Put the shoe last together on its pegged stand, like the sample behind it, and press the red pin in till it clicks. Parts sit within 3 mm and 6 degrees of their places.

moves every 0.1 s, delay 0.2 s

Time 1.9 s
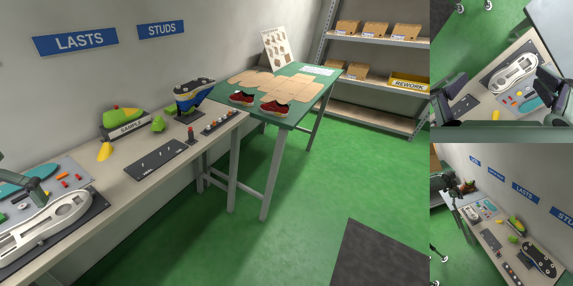C537 R409577305500600500402500481120e417551222 E489536

hold
B501499501
B505495503
B510490506
B515486510
B519481513
B524477517
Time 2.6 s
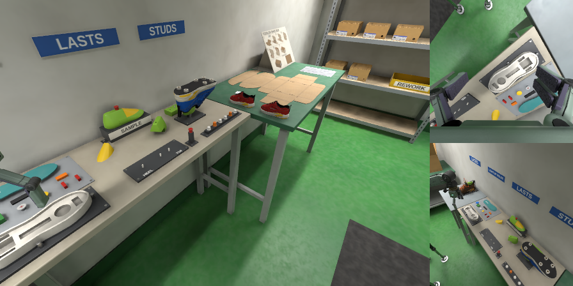C537 R409577305500600500402500481120e418551222 E489536

B529473519
B533469521
B535466523
B539463526
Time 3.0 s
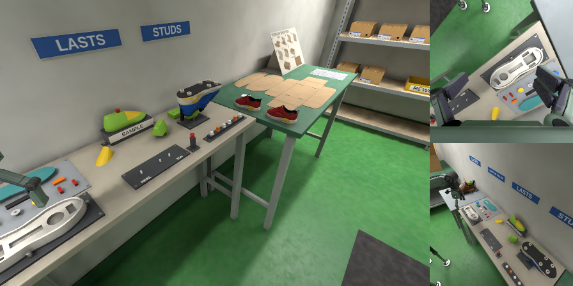C537 R409577305500600500402500481120e417551222 E489536

B541461528
B544459529
B545458530
B545458530
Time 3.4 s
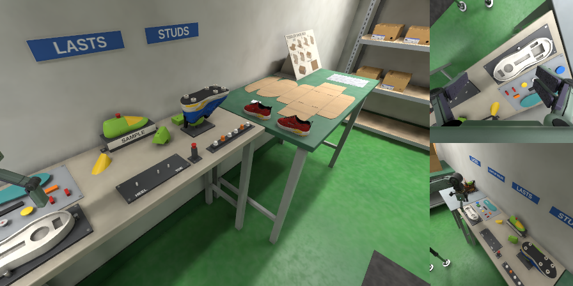C537 R409577305500600500402500481120e418551222 E489536

B547456531
B547456531
B545458530
B543460529
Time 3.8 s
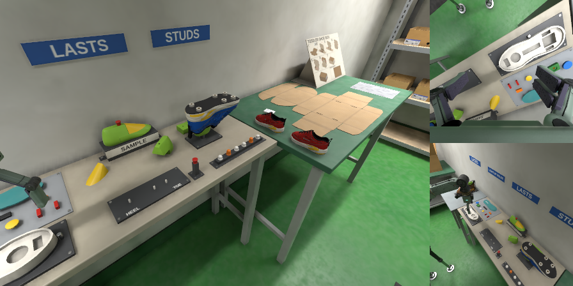C537 R409577305500600500402500481120e418551222 E489536

B542461528
B540462526
B537465525
B533468522
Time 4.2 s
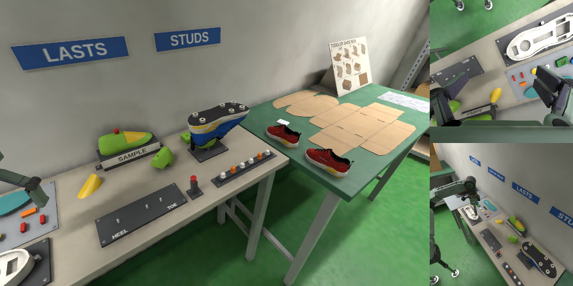C537 R409577305500600500402500481120e419551223 E489536

B530471520
B526476517
B522480515
B517484512
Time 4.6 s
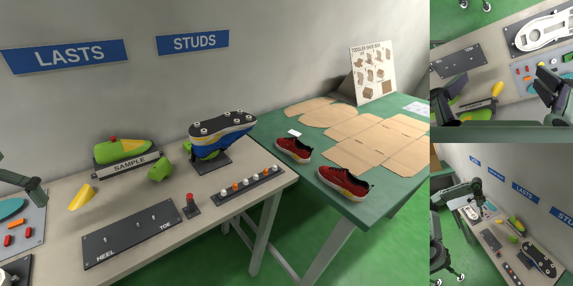C538 R409577305500600500402500481120e418551223 E489536

B511488508
B506493504
hold
hold
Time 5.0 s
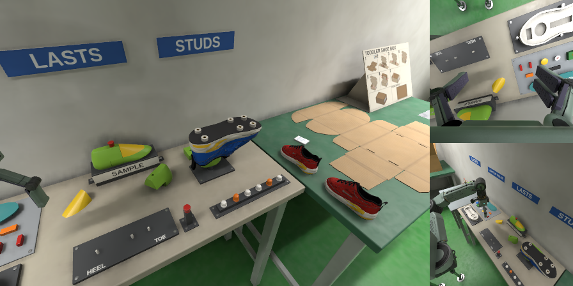C538 R409577305500600500402500481120e417551222 E489536

E501500
E514505
E542516
E573528
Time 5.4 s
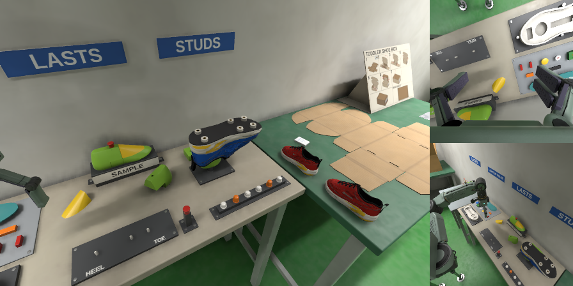C537 R409577305500600500402500482120e417551222 E489536

E594536
E593536
E571527
hold
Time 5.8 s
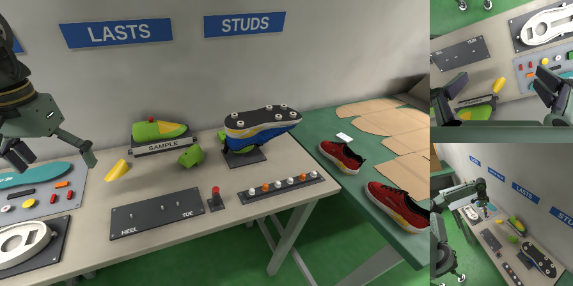C543 R429576325500600500400500505120e418549243 E502542

hold
hold
hold
hold
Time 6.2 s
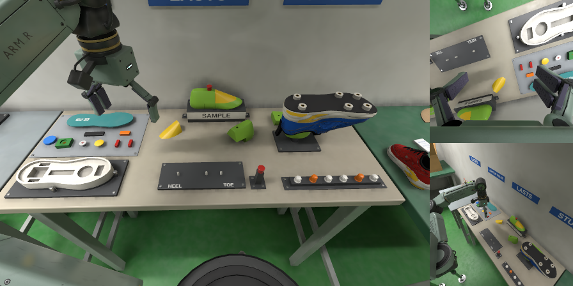C548 R455574341500600500404500529120e424547263 E516547

hold
R501500501500500500463
R508500503500502500500e504492502
R518499507500505500500e506489508
R531498512500510500500e508491520
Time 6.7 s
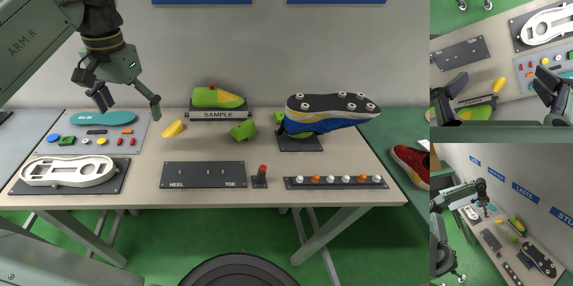C548 R456574342500600500405500530113e425546264 E517547

R542497517500513500500e511493530
R549497520500515500500e514494536
R552497520500515500500e517494539
R552497520500515500500e520494539
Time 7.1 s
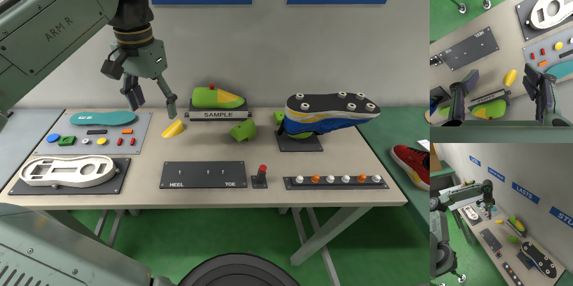C548 R470573347500600500410500544084e428543271 E517547

R553497521500516500500e523494539
R553497522501516499500e526495540
R552497521501516499500e528496539
R552497521500516500500e531497538
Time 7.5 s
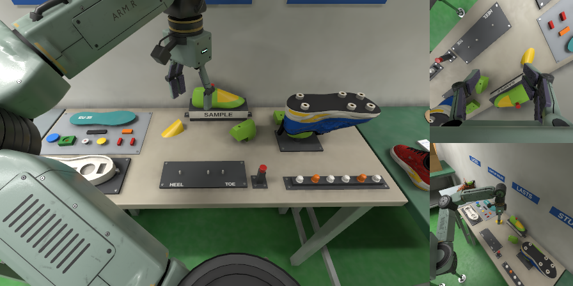C548 R492572356499600499422500563083e436540288 E517547

R552497521500515500500e534497536
R551497520501515499500e536498534
R552497521501515499500e539499532
R552497521501515500500e542499531
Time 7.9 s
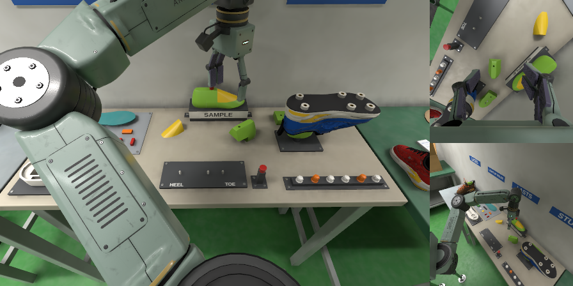C548 R514570364500600499438500579083e450538304 E517547

R553497521501516500500e545500529
R551497520501516500500e545501525
R552497521501516499500e550501524
R551498521501515499500e551502520
